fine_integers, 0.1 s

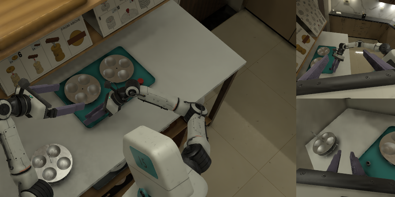R 546 -177 879, 38 66 -64, 51 -73 -45, 33. L 497 -48 1279, -20 -84 -50, -96 7 27, 128. Base. Camera -86 406 2466, 27 -45 -85, -77 -63 10
54565,-17664,87944,-23370,-4938,-7461,3269,49669,-4813,127944,15821,-14695,6045,12800,0,0,0

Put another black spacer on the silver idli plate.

54581,-20487,87005,-24175,-6021,-8571,3269,49643,-4810,127957,15828,-14695,6047,12800,-1,0,0
